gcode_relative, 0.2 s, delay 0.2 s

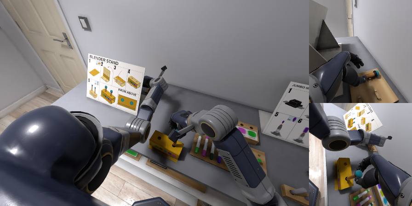R 375 133 185, -1 0 -100, 50 86 -1, 20, tips 16 28 124, 24 63 125, 7 64 125, -10 43 56, -22 42 50. L 691 506 74, 61 23 -75, 19 -97 -14, 31, tips 15 -23 125, 24 -70 126, 6 -70 125, -10 -40 66, -21 -39 59. Base. Head 36 47. Camera 99 48 653, 55 40 -73, 58 -81 0

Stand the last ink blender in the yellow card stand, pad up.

T1 G91 G1 X1.2 Y-0.7 Z-6.2 A0.7 B0.6 C0.0 S5.0
T2 G91 G1 X-1.2 Y-1.2 Z-16.4 A-0.4 B0.4 C0.0 S31.1
